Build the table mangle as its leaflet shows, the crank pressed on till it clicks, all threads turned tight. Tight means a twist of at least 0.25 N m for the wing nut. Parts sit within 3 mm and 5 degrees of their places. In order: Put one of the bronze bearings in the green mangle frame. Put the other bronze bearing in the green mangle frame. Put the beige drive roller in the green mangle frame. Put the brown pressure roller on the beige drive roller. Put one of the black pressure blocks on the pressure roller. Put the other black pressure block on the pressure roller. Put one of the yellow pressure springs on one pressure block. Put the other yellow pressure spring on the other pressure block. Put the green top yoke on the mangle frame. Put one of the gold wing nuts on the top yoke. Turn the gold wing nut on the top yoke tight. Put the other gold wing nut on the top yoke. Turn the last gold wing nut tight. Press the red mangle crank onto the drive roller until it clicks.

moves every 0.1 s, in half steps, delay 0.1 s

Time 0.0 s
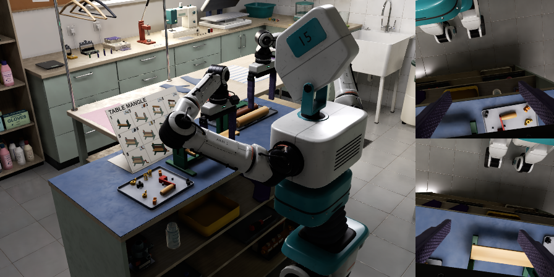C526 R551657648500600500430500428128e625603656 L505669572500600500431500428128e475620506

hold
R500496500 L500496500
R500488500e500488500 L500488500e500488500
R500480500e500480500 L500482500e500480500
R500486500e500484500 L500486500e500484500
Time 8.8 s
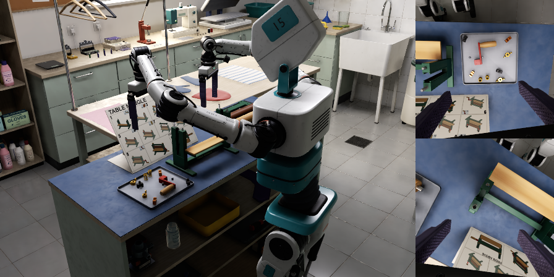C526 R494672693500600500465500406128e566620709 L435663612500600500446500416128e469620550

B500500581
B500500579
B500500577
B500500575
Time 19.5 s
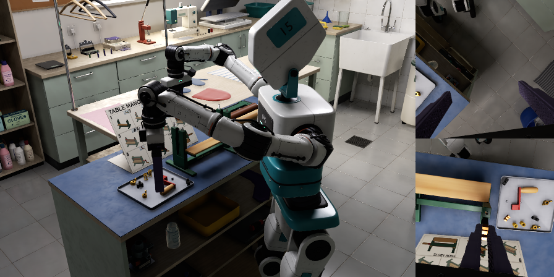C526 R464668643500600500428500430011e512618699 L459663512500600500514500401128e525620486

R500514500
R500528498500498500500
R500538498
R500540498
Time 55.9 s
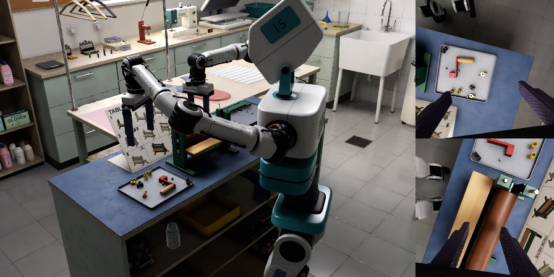C526 R485679654500600500412500547058e544615700 L435663584500600500463500407128e479621529

R474506392500440500500
R478546412500452500500
R481580426498460502500e461534457
R483602435498464502500
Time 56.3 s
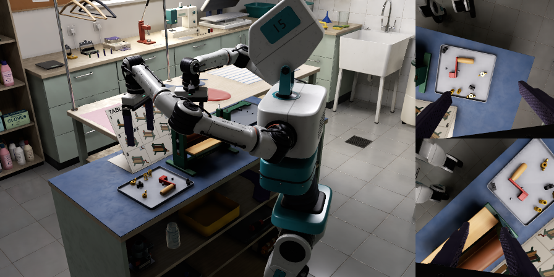C526 R479680630501600501400501505058e532617683 L435663584500600500463500407128e479621529

R485610437498466502500
R484610439498466502500
R486596447500470502500
R489572459500478500500
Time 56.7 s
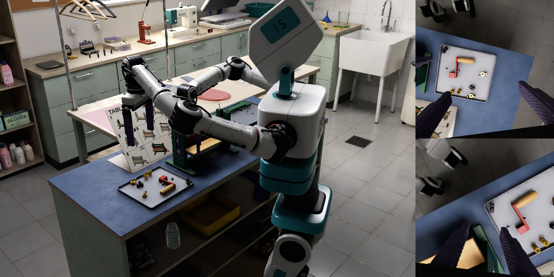C526 R476703616500600500403500478058e523628674 L435663584500600500463500407128e479621529

R494542475498488500500
R497518492498496502500
hold
hold
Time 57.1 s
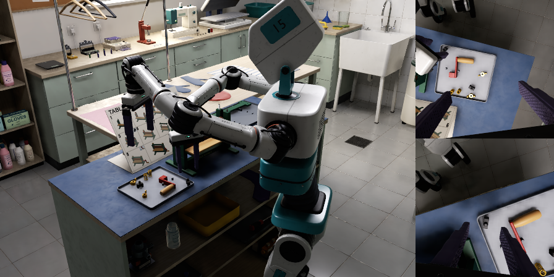C526 R474714610500600500406500467058e520635668 L435663584500600500463500407128e479621529

R500498500
hold
R500500500500500500463
R498508502
R496518504502502500500
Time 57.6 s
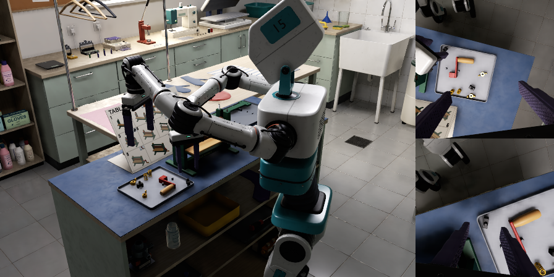C526 R474714610500600500406500467058e520635669 L435663584500600500463500407128e479621529

R496524502500504500500
R496526500
R498528502
R500532502
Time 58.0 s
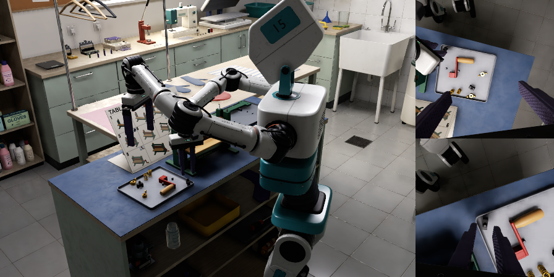C526 R473718611500600500405500469021e520637669 L435663584500600500463500407128e479621529

R500534500
R500532498
R498526500
R500520500
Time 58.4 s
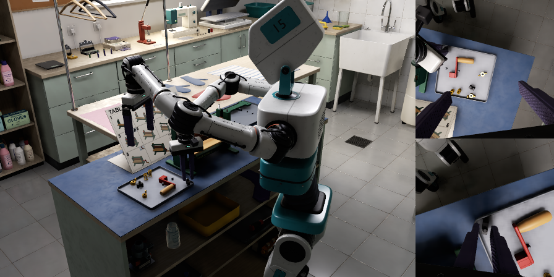C526 R473725611500600500405500469021e519641668 L435663584500600500463500407128e479621529

R500512500
R500504500
hold
hold
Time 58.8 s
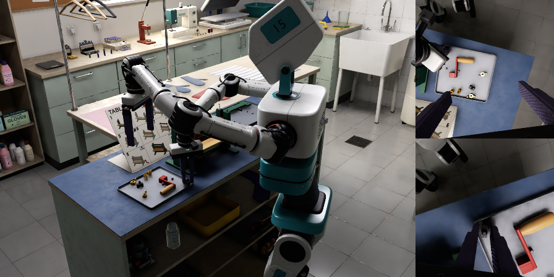C526 R473728611500600500405500469021e519643668 L435663584500600500463500407128e479621529

R500500500500500500479
hold
hold
hold
hold
